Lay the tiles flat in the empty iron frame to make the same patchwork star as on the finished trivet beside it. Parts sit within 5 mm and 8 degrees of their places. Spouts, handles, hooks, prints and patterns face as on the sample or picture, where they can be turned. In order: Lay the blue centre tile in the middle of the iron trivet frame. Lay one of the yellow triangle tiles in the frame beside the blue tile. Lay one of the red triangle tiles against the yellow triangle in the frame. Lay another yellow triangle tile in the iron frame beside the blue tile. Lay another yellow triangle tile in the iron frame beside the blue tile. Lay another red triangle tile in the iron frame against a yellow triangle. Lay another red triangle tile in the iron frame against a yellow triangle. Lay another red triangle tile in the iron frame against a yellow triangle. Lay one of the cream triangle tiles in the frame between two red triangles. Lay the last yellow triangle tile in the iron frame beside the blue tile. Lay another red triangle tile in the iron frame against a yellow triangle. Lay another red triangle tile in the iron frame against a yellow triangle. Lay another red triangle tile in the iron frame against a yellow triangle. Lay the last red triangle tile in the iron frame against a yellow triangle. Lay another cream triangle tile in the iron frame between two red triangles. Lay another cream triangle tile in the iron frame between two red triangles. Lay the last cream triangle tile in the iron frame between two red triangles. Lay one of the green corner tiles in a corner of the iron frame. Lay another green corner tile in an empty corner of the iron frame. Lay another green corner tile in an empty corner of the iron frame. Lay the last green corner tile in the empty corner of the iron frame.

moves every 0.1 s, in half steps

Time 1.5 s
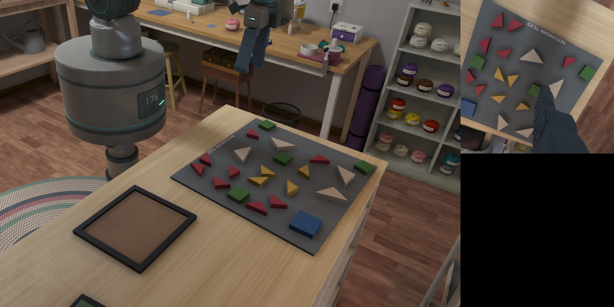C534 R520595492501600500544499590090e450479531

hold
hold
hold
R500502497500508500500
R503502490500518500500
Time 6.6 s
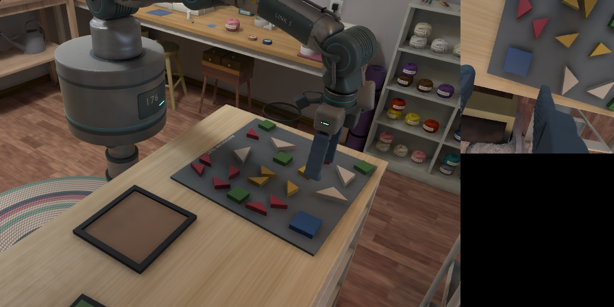C534 R557621426506599509552489585069e484545485

R496522505e504542498
R496536505e504556498
R498548503e504564498
R496556505e505564496
R495556504e504562498
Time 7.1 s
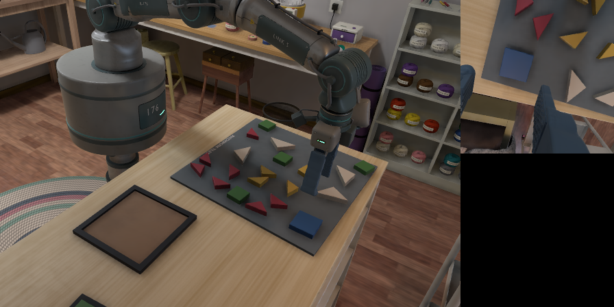C534 R557633426506599509552489585069e484555485

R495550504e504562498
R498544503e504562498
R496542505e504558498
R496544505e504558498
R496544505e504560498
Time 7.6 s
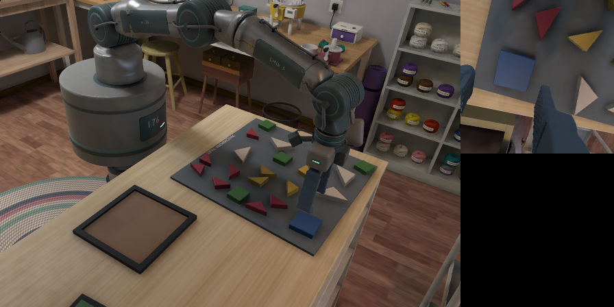C534 R557644426506599509552489585069e484566485

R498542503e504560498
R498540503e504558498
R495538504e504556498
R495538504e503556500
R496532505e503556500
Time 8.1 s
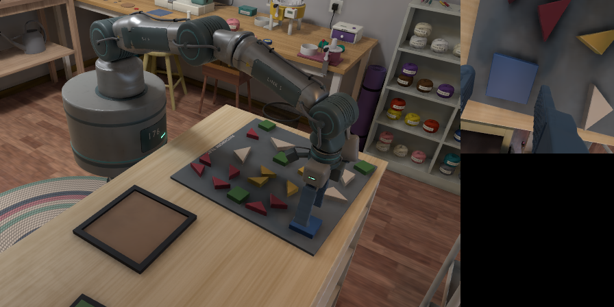C534 R557655426506599509552489585069e484577485

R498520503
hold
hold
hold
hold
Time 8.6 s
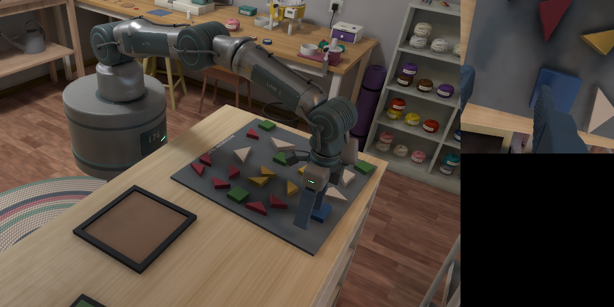C534 R558656426506599509552489585069e484581485

hold
R499500509
R503500517
R514500532
R524502545
